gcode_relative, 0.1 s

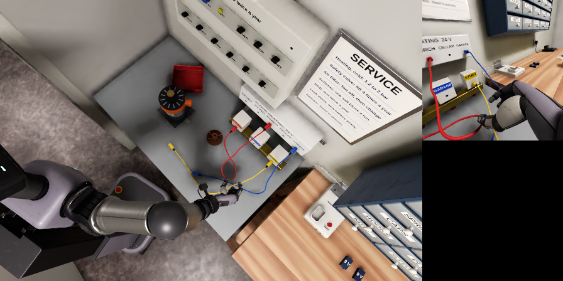R 388 -452 116, 82 18 -54, 21 -98 1, 17, tips 13 18 105, 13 60 105, 6 36 62, -8 34 55. Base. Camera 232 -443 1154, 23 14 -96, 53 -85 1

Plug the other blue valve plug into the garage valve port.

G91 G1 X-4.9 Y7.8 Z-2.4 A-0.1 B-0.3 C4.1 S17.3
